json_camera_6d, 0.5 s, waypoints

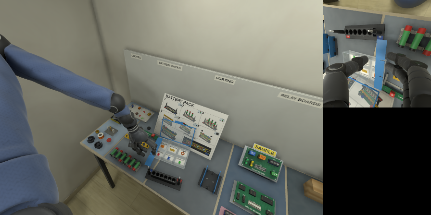R -75 255 851, 37 80 48, -85 9 51, 45, tips 0 -35 176, 15 34 178, -15 33 178. Base. Camera 845, 1 -76 -65
{"arm": {"position": [-0.075, 0.255, 0.851], "rotation": [-0.363, 0.597, -0.716, -0.855, 0.092, 0.511], "gripper": 0.045, "thumb": [0.000, -0.035, 0.176], "index": [0.015, 0.034, 0.178], "middle": [-0.015, 0.033, 0.178]}, "base": [0.000, 0.000, 0.000]}

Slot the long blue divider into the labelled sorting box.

{"arm": {"position": [-0.080, 0.264, 0.848], "rotation": [-0.357, 0.596, -0.720, -0.821, 0.168, 0.546], "gripper": 0.046, "thumb": [0.000, -0.035, 0.176], "index": [0.015, 0.034, 0.178], "middle": [-0.015, 0.033, 0.178]}, "base": [0.000, 0.000, 0.000]}
